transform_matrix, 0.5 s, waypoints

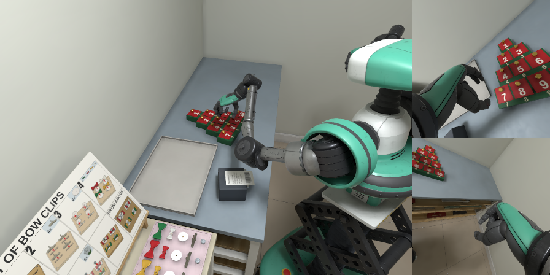R 364 -386 344, 0 0 -100, 100 -1 0, 10, tips 15 29 124, 15 65 126, 6 44 74, -10 40 66, -22 39 59. L 621 132 166, -2 3 -100, -79 -62 0, 50, tips 15 -14 124, 23 -80 125, 6 -79 125, -10 -41 66, -21 -39 59. Base. Camera -202 826 928, 63 -44 -64, -58 -82 0
right matrix: 0.006 1.000 -0.003 0.364 1.000 -0.006 -0.002 -0.386 -0.002 -0.003 -1.000 0.344; gripper: 0.010; thumb: 0.015 0.029 0.124; index: 0.015 0.065 0.126; middle: 0.006 0.044 0.074; ring: -0.010 0.040 0.066; little: -0.022 0.039 0.059
left matrix: 0.618 -0.786 -0.018 0.621 -0.785 -0.618 0.029 0.132 -0.034 -0.003 -0.999 0.166; gripper: 0.050; thumb: 0.015 -0.014 0.124; index: 0.023 -0.080 0.125; middle: 0.006 -0.079 0.125; ring: -0.010 -0.041 0.066; little: -0.021 -0.039 0.059
base: 0.000 0.000 0.000

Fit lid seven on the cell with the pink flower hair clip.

right matrix: 0.007 1.000 -0.003 0.364 1.000 -0.007 -0.002 -0.385 -0.002 -0.003 -1.000 0.344; gripper: 0.011; little: -0.021 0.040 0.059
left matrix: 0.618 -0.786 -0.025 0.536 -0.786 -0.618 0.030 0.148 -0.039 0.001 -0.999 0.192; ring: -0.010 -0.041 0.065
